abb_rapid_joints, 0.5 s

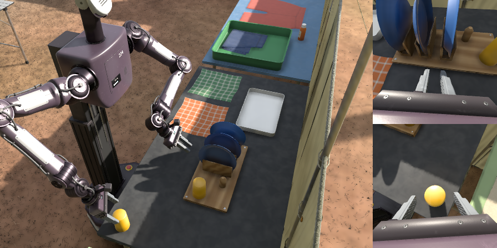R joints 37 115 -87 120 -13 10 64, 312 -444 116, 42 26 -87, 52 -85 0, 84. L joints 48 22 -97 105 2 -92 95, 450 -9 95, 72 14 -68, 11 -99 -9, 24. Torso joints 779. Base. Camera 865 -991 1267, -28 67 -69, 93 37 -2
T_ROB_R: MoveAbsJ [36.6,114.6,-86.7,119.6,-13.1,10.1,64.5], vmax, fine, tool0;
T_ROB_R: g_MoveTo 83.7;
T_ROB_L: MoveAbsJ [48.3,21.5,-97.0,105.3,1.9,-91.6,95.1], vmax, fine, tool0;
T_ROB_L: g_MoveTo 23.5;
Set_torso [779.3];
Set_base [0.0,0.0,0.0];

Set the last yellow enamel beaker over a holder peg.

T_ROB_R: MoveAbsJ [35.0,105.7,-89.7,114.0,-9.1,6.5,63.4], vmax, fine, tool0;
